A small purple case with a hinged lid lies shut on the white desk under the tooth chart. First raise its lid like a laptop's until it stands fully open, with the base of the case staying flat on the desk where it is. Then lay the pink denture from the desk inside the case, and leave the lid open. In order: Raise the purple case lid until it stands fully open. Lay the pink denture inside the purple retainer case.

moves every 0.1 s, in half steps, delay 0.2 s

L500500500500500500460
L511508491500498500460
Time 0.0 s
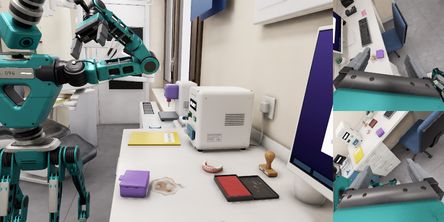C513 R342522397581558493466536413094e248539423 L440496431505566425412539528094e482506506

L527524475498494501460
L542540458498490501460e516590392
Re502502499 L555552445498486501460e504598407
L559560440498482501460e494586454
L560564442498478501460e492564495
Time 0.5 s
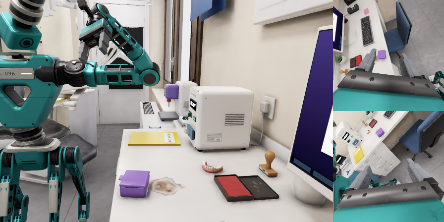C513 R342522397581558493466536413094e248539423 L446502424508565425411539523060e485518493

L557564441497476502460e492550510
L553568439497474502462
L547570441495472503500
L543572441495468503500
L533572445493466504500
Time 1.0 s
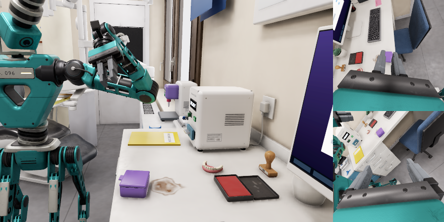C513 R342522397581558493466536413094e248539423 L462520407523564427407536503015e483535488

L523568451492466503500e497512488
L514564460492466505500e491522472
L509560466492464505500e487532461
L501558473492464505500e484532458
L496552479491466504500e484528460
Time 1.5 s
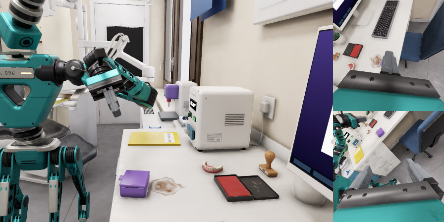C513 R342522397581558493466536413094e248539423 L469539394542562434409531471000e481541485

L494548483491466504500e485524462
L490546488491466504500e482522461
L487544492491466504500e483518463
L487544494490468507500e492494465
L486542497490468507500e500472464
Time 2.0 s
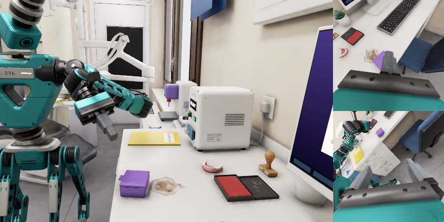C513 R342522397581558493466536413094e248539423 L467553389560558446423524441000e476548474

L488540500491466504500e501468461
L489540502491466504500e493478459
L491540504491466504500e487490461
L489538505491466504500e490478459
L489538505492468505500e494452454
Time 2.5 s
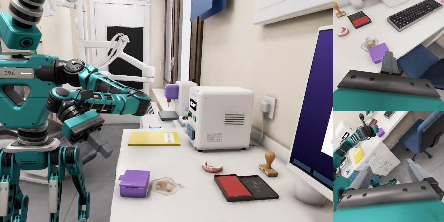C513 R342522397581558493466536413094e248539423 L463564388573556461445514417000e475544463

L493536507492468505500e494438454
L498538511491466504500e488446455
L500536512492466503500e484462460
L501532509492470503500e485478469
L502528506494476502500e485492477
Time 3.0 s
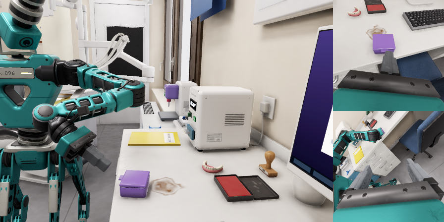C513 R342522397581558493466536413094e248539423 L462574390581556481474505404000e472532451

L503522505495480503500e491496487
L500514504497486502500e495498492
L499506503
hold
hold
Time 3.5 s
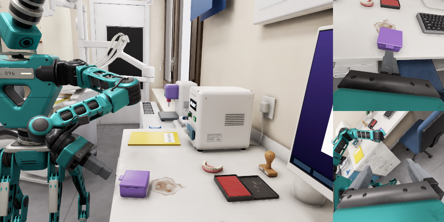C513 R342522397581558493466536413094e248539423 L462580392582557494493500400000e468529445

hold
L503512498
L508524497e499500498
L511526498501502502500e498496497
L513520499e500496500
L518514498e505490504
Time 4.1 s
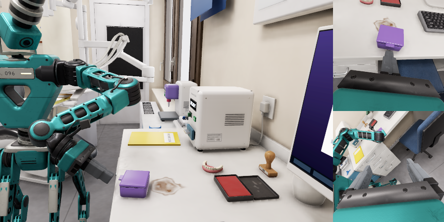C513 R342522397581558493466536413094e248539423 L463583391582557494492500400000e468530445

L521510499e505490504
L518504498e505488504
L513500499e504486502
L507496500e503486501
L502492499e503486501
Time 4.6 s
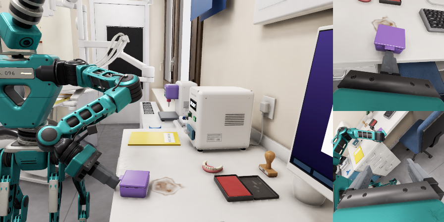C513 R342522397581558493466536413094e248539423 L468586391582557493492500400000e469527446

L500484500e503482501
L503474501e505478504
L507468500e507476507
L512464500e508472509
L518460498e508470509
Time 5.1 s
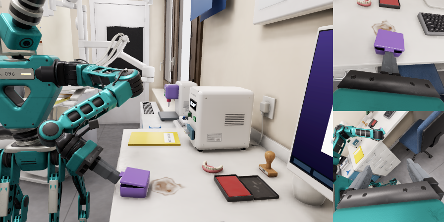C513 R342522397581558493466536413094e248540423 L469581391582557493492500400000e470523446

L522460498e509472513
L528462499e512478518
L532466498
L536470496
L540474496
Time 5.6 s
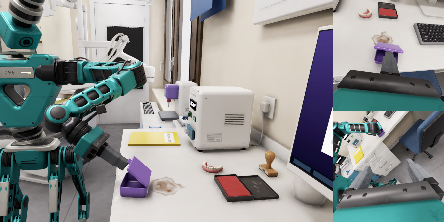C513 R342522397581558493466536413094e248539423 L475571390582557493492500400000e472515449

L543480496
L543486496
L541492497
L538498497
L532502498
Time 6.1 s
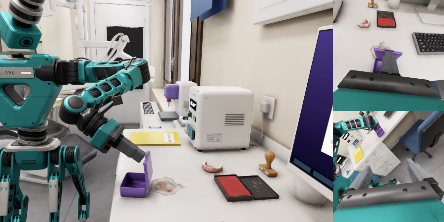C513 R342522397581558493466536413094e248539423 L486565389582557494492500400000e475513455

L526504500
L521504499
L516504499
hold
hold
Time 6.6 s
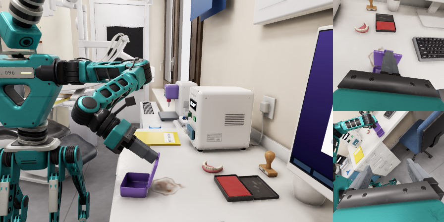C513 R342522397581558493466536413094e248539423 L494566389582557494492500400000e477514458

hold
L496478500498492501540
L497456507499482503540
L520448520498474504540
L547458536498468504540
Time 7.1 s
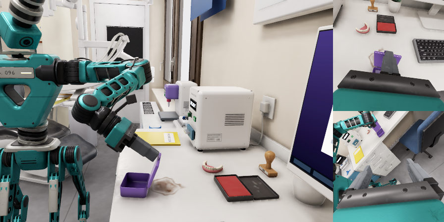C513 R342522397581558493466536413094e248539423 L494563389582558496496500400000e477514458

L567482545499466506540e506488517
L575504546499466506540e508498519
L576518548498466504540e507508515
L575528549499466506540
L573532546499466506538
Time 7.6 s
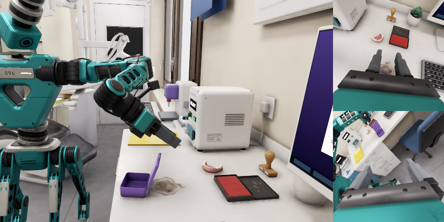C513 R342522397581558493466536413094e248539423 L510557399576562520526498404042e478511460

L570534545498466504500
L568538546498468504500
L565540546498468504500
L556540542498470504500
L547538539498474504500
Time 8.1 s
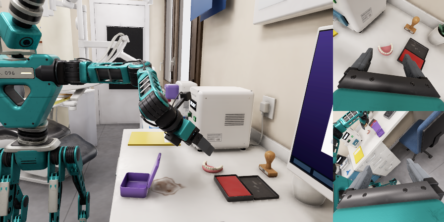C513 R342522397581558493466536413094e248539423 L530567412563566542556499417084e478515460

L535534532498480504500
L524526522498484501500
L512514511
L505504504500498500500
hold
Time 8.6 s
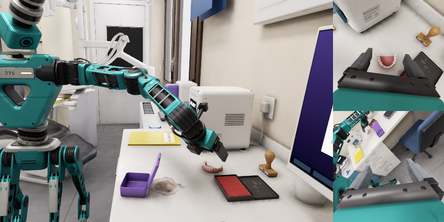C513 R342522397581558493466536413094e248539423 L540576421551568553572500431084e475521454

hold
L506512506
L513524513
L512530511500502500500
L507530507
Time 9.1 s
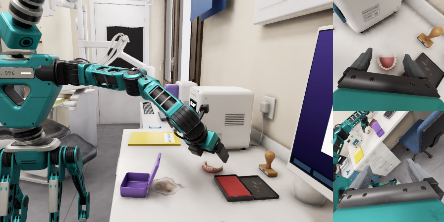C513 R342522397581558493466536413094e248539423 L541578422551568553572500431084e475522454

L503524505
L501516502
L500508500
hold
hold
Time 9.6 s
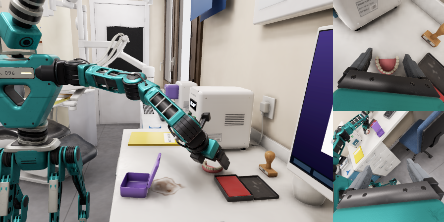C513 R342522397581558493466536413094e248539423 L543584424551568552572500430084e474526454

hold
L500500500500500500475
hold
hold
hold
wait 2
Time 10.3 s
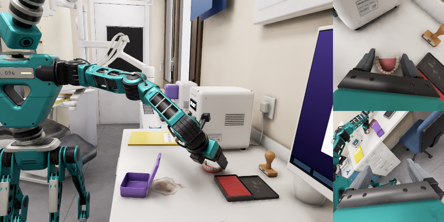C513 R342522397581558493466536413094e248539423 L542584424551568552572500430066e474526454

L500500500500500500494
hold
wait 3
L499484498501504497500
L498466497501510494500
L490448492502516492500
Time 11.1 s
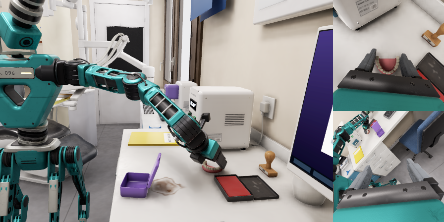C513 R342522397581558493466536413094e248539423 L542584424552568552571500430064e474526453

L481438489502520492500
L485460491501514494500
hold
hold
L505508504499498503525
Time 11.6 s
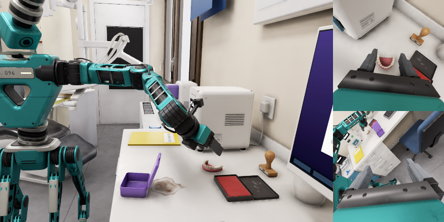C513 R342522397581558493466536413094e248539423 L539572422562564545561496421059e480518464

L507512507499494506500
L511520510497492507500
L511526510497490509500
L511530510497490509500
L510532508497490509500
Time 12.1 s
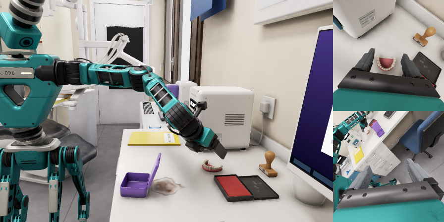C513 R342522397581558493466536413094e248539423 L541576423557567547565498424077e479520462

L506530506
L505526504
L504520502
L501516502
hold
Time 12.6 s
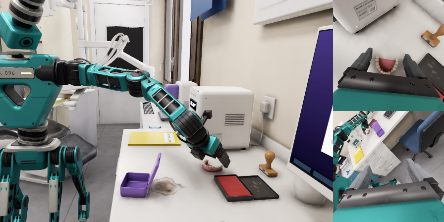C513 R342522397581558493466536413094e248539423 L543583425551571549569500428084e477524458

L500502500
hold
hold
L502500499500500500474
hold
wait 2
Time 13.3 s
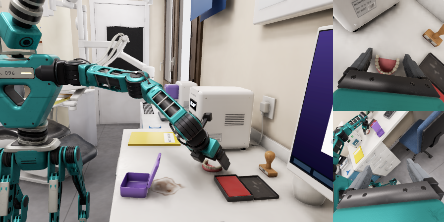C513 R342522397581558493466536413094e248539423 L544585425551571549569500428083e476525457

hold
hold
hold
L500500500500500500492
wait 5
L497484499501504497500
L495466496501508494500
L488446493503512493500
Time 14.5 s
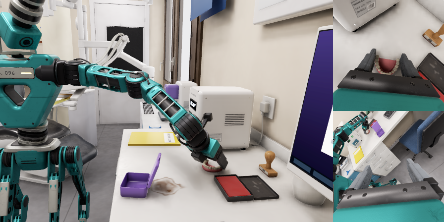C513 R342522397581558493466536413094e248539423 L544585425551571549569500428065e476525457

L477432486503518491500
L459424477504522488500
L444424469505524485500
L434432461506524484500
L425442458507524486500
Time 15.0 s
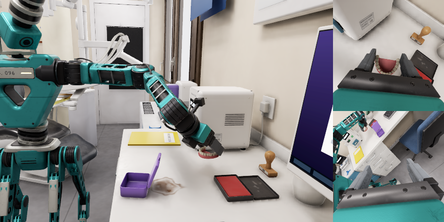C513 R342522397581558493466536413094e248539423 L538570422563565542558497418065e481518467

L419450452507524486500
L416458452505526485500e494484483
L412468450505526485500e489484469
L411478451506524487500
L409492447507524486500e479486449
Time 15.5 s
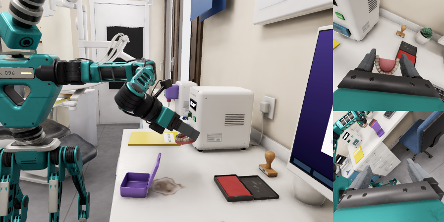C513 R342522397581558493466536413094e248539423 L517554410581553527536494407065e481513468

L410506446506526484500e474482445
L415524450505526485500
L425544454506524487500e466502441
L447562463504524488500e467506445
L468568473504522488500
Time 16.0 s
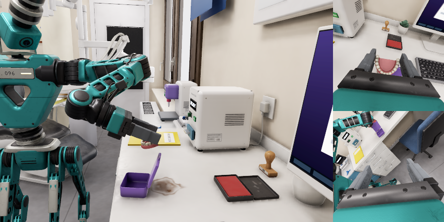C513 R342522397581558493466536413094e248539423 L492553396592539509511496401065e475510455

L487562484505516492500
L498550494504512495500
L501526497501508497500
hold
hold
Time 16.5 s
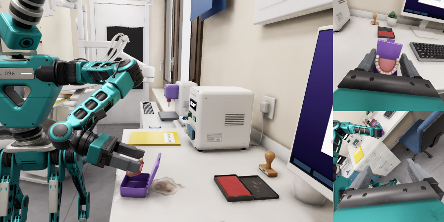C513 R342522397581558493466536413094e248539423 L484569390595530494494499400065e469515445

hold
L502508499499500498500
L502518499500500496500
L500524500500502496500
L500524500
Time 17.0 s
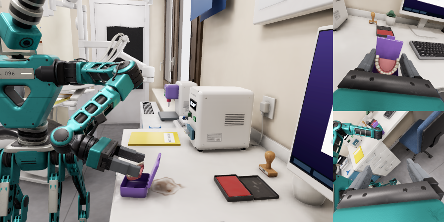C513 R342522397581558493466536413094e248539423 L485571390596528492492499400065e469516445

L500522500
L500520500
L500516500
L500510500
hold
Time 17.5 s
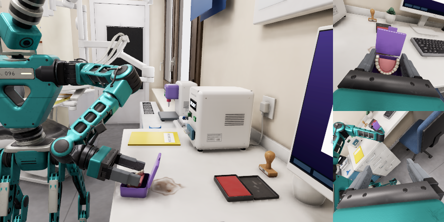C513 R342522397581558493466536413094e248539423 L485578390596527491491499400065e467519443

hold
L500500500
hold
L500500500500500500513
hold
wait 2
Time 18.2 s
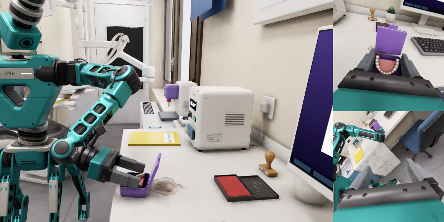C513 R342522397581558493466536413094e248539423 L485578390596527491491499400072e467520443

hold
hold
L497480499
L491460501499500503500
L478448502501498513500
L462444503504498524500
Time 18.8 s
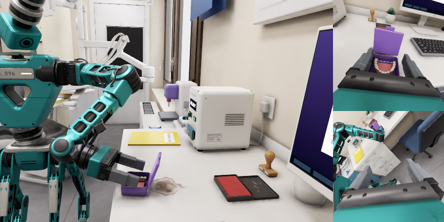C513 R342522397581558493466536413094e248539423 L484576389596527491491499400078e468519443

L452444503502500529500
L450448504502500529500e507462515
L454454503503500527500
L462462503502500522500e499468506
L478480502501500513500
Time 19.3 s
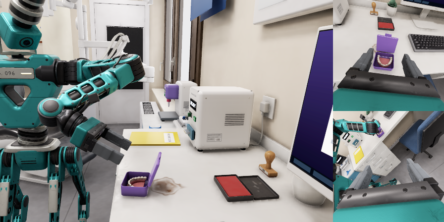C513 R342522397581558493466536413094e248539423 L473561391587549492491499400078e470510447

L493494500
hold
hold
hold
hold
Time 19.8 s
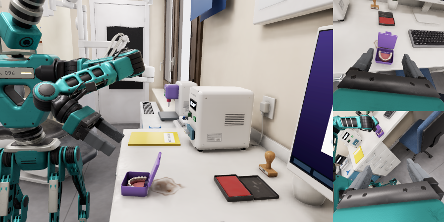C513 R342522397581558493466536413094e248539423 L469557391583556493491500400078e470506448

hold
hold
hold
hold
hold
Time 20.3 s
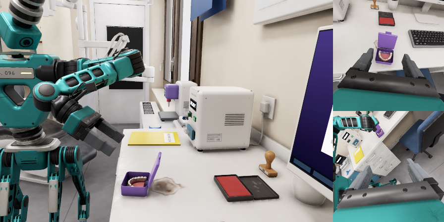C513 R342522397581558493466536413094e248539423 L469557391583556493491500400078e470506448

done
